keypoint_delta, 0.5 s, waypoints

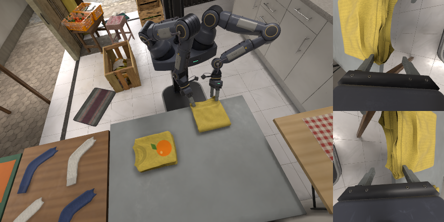R 51 912 606, 32 79 -53, 16 -60 -79, 80. L 201 913 637, -8 79 -61, -17 59 79, 80. Base. Camera 911, -12 85 52, 99 14 0

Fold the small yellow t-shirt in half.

R498501506502500497502498498 L498502506503496493501499502 B500500500
